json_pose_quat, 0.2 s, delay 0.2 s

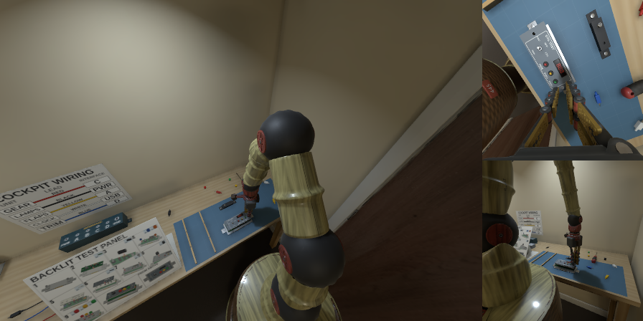R 425 -71 922, 0 0 -100, 93 -36 0, 16. Base. Camera 50 156 1774, 64 -30 -71, -43 -90 0
{"arm": {"position": [0.425, -0.071, 0.922], "rotation": [0.002, -0.823, -0.568, 0.000], "gripper": 0.016}, "base": [0.000, 0.000, 0.000]}

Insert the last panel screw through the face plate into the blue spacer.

{"arm": {"position": [0.429, -0.067, 0.939], "rotation": [0.003, -0.821, -0.571, 0.001]}}
